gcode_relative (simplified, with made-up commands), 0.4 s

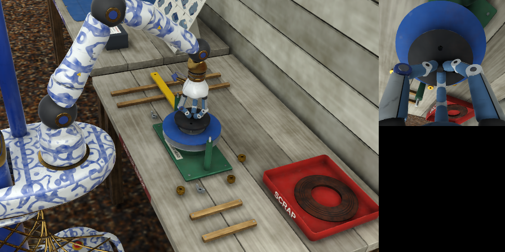R 514 12 151, 0 0 -100, 100 0 0, 9, tips 0 -17 143, 10 4 143, -9 4 143. Base. Camera -40 -1127 1063, 34 72 -61, 92 -39 6

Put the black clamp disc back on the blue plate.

G91 G1 X1.4 Y0.8 Z-9.9 A0.0 B0.0 C0.5 S6.4
